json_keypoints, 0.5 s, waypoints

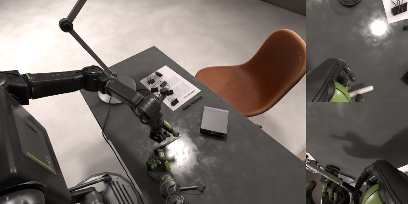R 395 -96 103, 33 90 27, -15 33 -93, 1, tips 19 34 107, 19 54 108, 7 45 62, -10 43 56, -22 42 51. L 484 -91 89, 41 -62 -66, 22 -64 74, 16, tips 18 -25 106, 17 -69 108, 7 -43 73, -10 -41 64, -21 -40 57. Camera 247 -363 774, 32 54 -78, 82 -57 -7
{"right": {"points": [354.8, -204.9, 70.6, 396.1, -99.9, 112.8, 393.1, -93.0, 93.5], "thumb": [18.7, 33.9, 106.8], "index": [18.7, 54.5, 108.2], "middle": [6.5, 44.8, 62.1], "ring": [-10.4, 43.4, 55.8], "little": [-22.1, 41.6, 50.6]}, "left": {"points": [434.6, -16.3, 168.1, 488.3, -102.7, 101.8, 480.3, -79.7, 75.2], "thumb": [17.6, -25.0, 106.5], "index": [17.1, -68.9, 107.8], "middle": [6.5, -43.1, 73.3], "ring": [-9.9, -41.1, 63.6], "little": [-21.5, -39.5, 57.4]}}

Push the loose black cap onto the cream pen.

{"right": {"points": [354.7, -204.3, 70.5, 396.3, -99.5, 112.7, 393.6, -92.8, 94.1], "thumb": [20.1, 40.8, 103.1], "index": [19.7, 49.5, 105.2], "middle": [6.5, 44.8, 62.0], "ring": [-10.6, 42.8, 56.3], "little": [-21.2, 40.8, 51.6]}, "left": {"points": [406.9, 6.2, 182.7, 462.1, -79.8, 117.2, 454.2, -56.8, 90.4], "thumb": [17.8, -24.8, 106.1], "index": [16.8, -68.8, 108.4], "middle": [6.5, -43.2, 73.9], "ring": [-9.9, -40.0, 65.6], "little": [-21.4, -39.5, 59.5]}}
